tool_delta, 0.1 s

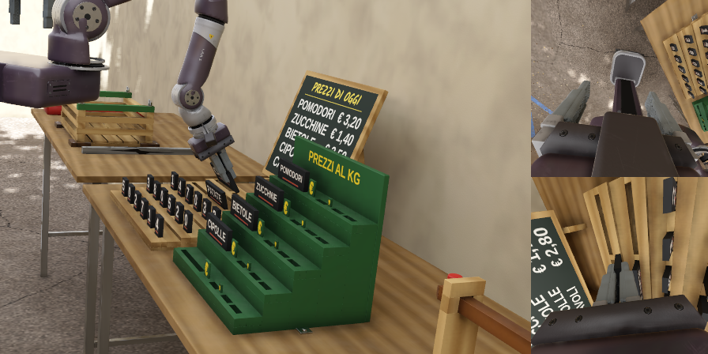R -55 406 1773, 48 85 19, -79 52 -33, 9. L -606 91 1975, 0 100 0, 93 0 -37, 94. Base. Camera 545, 2 22 98, 100 -9 0

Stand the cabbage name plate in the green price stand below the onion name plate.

R529513462485500500491 L500499500500500500500 B500500500
